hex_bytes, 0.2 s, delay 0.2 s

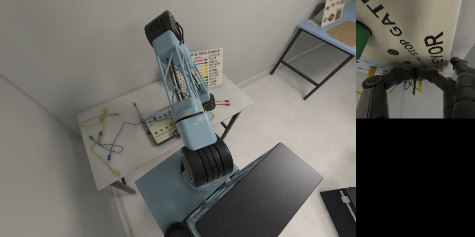R -9 917 547, -69 72 -8, 11 0 -99, 7, tips 0 -17 156, 30 94 176, 0 13 159, -30 95 176. Base. Head -37 58. Camera 972, 0 85 53, 100 0 0

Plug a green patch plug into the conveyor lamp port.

7F28047F3800800800FFF8007E181B800800800800841834800800800800800800800800
